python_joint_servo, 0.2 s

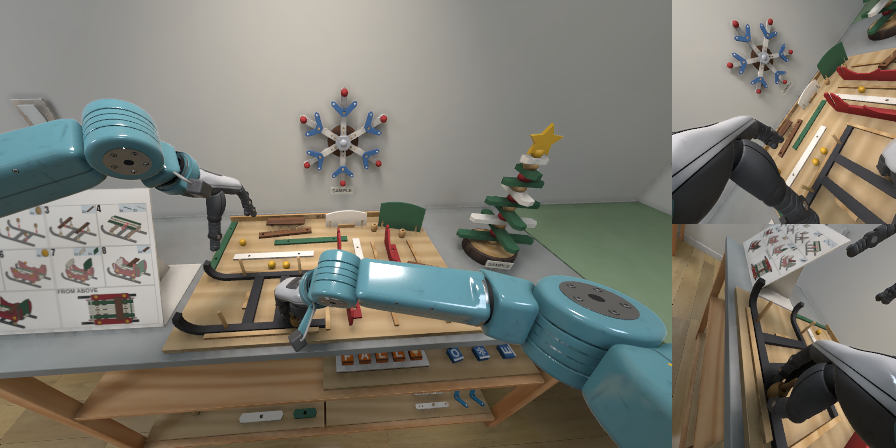R joints 88 -2 -92 91 56 -57 36, 424 178 46, 1 0 -100, 44 90 1, 17, tips 15 30 124, 24 63 126, 6 61 124. L joints 121 75 -92 125 76 -78 51, 481 317 226, 0 0 -100, -100 0 0, 96, tips 15 12 123, 21 -106 124, 4 -106 125. Torso joints 244. Base. Head 15 36. Camera 179 23 495, 79 21 -58, 26 -97 0
right.servo_j([1.533, -0.032, -1.612, 1.586, 0.983, -0.987, 0.627])
right.gripper.move(0.017)
right.move_thumb(0.015, 0.030, 0.124)
right.move_index(0.024, 0.063, 0.126)
right.move_middle(0.006, 0.061, 0.124)
left.servo_j([2.113, 1.311, -1.607, 2.174, 1.329, -1.358, 0.891])
left.gripper.move(0.096)
left.move_thumb(0.015, 0.012, 0.123)
left.move_index(0.021, -0.106, 0.124)
left.move_middle(0.004, -0.106, 0.125)
torso.move(0.244)
base.move(0.000, 0.000, 0.000)
head.move(0.261, 0.620)

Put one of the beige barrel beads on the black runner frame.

right.servo_j([1.535, -0.032, -1.611, 1.587, 0.985, -0.989, 0.627])
right.gripper.move(0.002)
right.move_thumb(0.015, 0.034, 0.123)
right.move_index(0.024, 0.061, 0.125)
right.move_middle(0.006, 0.059, 0.124)
